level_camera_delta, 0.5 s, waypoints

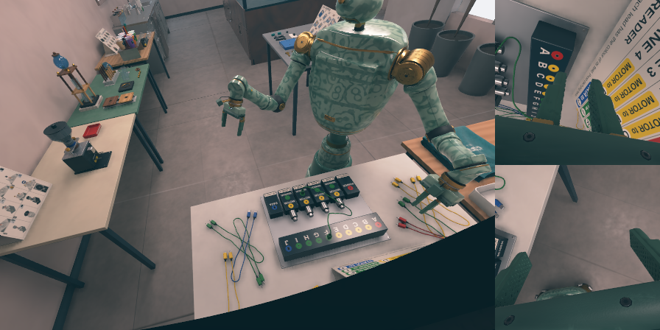R -170 677 883, -30 91 -29, -70 0 72, 110. L 546 790 441, -43 89 -13, 31 1 -95, 26. Base. Camera 985, -9 73 68, 99 13 0

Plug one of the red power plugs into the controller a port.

R500500500502500499500 L532559502499559513500 B500500499
